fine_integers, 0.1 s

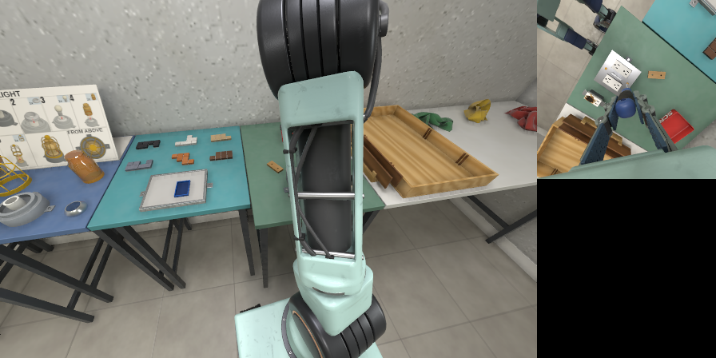R 486 -155 230, -3 1 -100, 70 71 -1, 31. Base. Camera -2 114 549, 68 -18 -71, -26 -97 0
48576,-15524,22963,-11759,-28740,-7,3080,0,0,0

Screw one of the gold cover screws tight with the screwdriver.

48590,-15559,22340,-11761,-28762,10,103,0,-1,0
